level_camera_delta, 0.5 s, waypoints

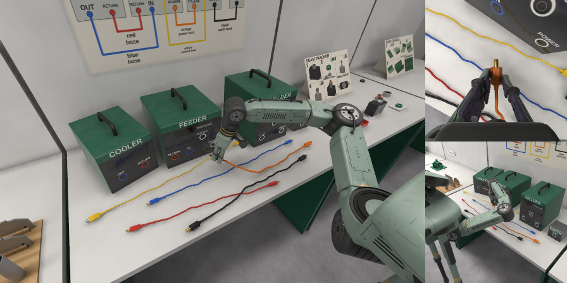R 25 604 638, -20 97 11, 47 0 88, 23. Base. Camera 1552, 0 63 77, 100 0 0

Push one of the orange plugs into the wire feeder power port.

R515531563500561500477 B500500500
